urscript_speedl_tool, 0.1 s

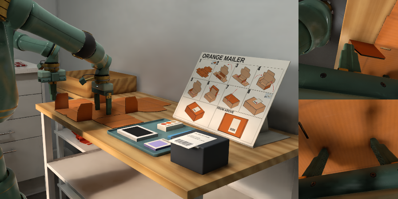R -201 360 1412, 0 100 0, -59 0 80, 90. L -423 313 1441, 0 100 -1, 80 1 60, 0. Base. Camera 375, 0 22 98, 100 0 0

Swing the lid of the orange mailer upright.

speedl(in_tool([0.000, 0.000, 0.000, 0.00, 0.00, 0.00]), a=5) # right
rq_move(46) # right
speedl(in_tool([0.005, 0.084, -0.062, 0.00, 0.00, 0.00]), a=5) # left
rq_move(255) # left
set_base([0.000, 0.000, 0.00])
